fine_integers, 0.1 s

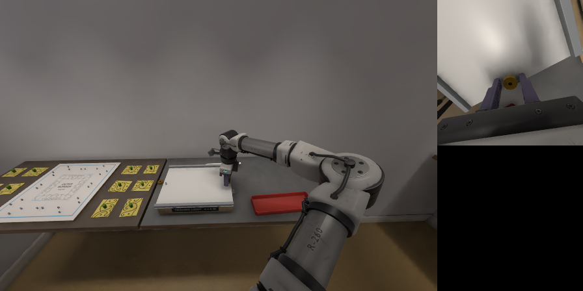R 750 -34 79, 0 0 -100, 96 -27 0, 35. Base. Camera 259 1 590, 84 1 -54, 1 -100 0
75043,-3366,7862,25003,18987,42,3528,0,0,0

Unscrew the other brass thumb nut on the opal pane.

75038,-3349,7840,25574,18211,19,28,-8,-6,-2
